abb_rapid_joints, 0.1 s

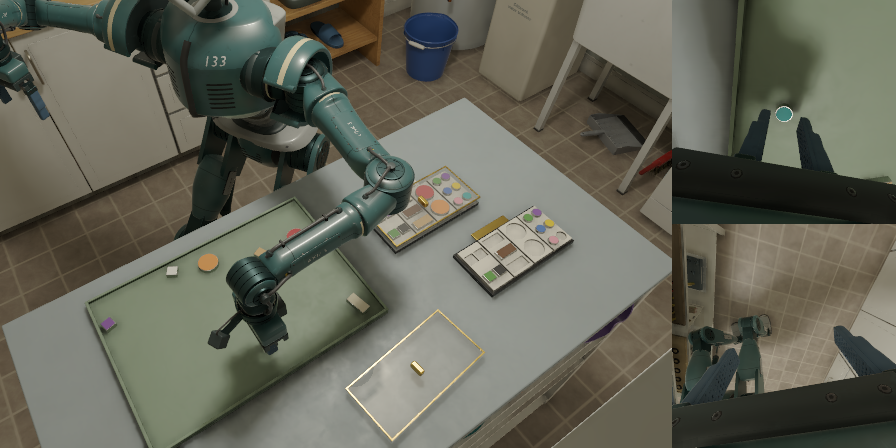R joints 50 82 -23 125 -77 115 -137, 310 -367 170, 0 0 -100, 0 -100 0, 110. L joints 86 61 -86 86 88 -91 -4, 497 388 49, -1 0 -100, -47 -88 0, 32. Torso joints 338. Base. Camera 812 702 958, -54 -28 -79, -47 88 0
T_ROB_R: MoveAbsJ [50.2,82.4,-22.8,125.3,-77.4,115.2,-137.3], vmax, fine, tool0;
T_ROB_R: g_MoveTo 110.0;
T_ROB_L: MoveAbsJ [86.4,61.4,-86.1,85.5,88.2,-91.0,-3.8], vmax, fine, tool0;
T_ROB_L: g_MoveTo 32.1;
Set_torso [338.1];
Set_base [0.0,0.0,0.0];

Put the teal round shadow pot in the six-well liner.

T_ROB_L: MoveAbsJ [86.4,61.7,-86.1,86.0,87.9,-90.7,-3.5], vmax, fine, tool0;
Set_base [-0.1,0.0,0.0];
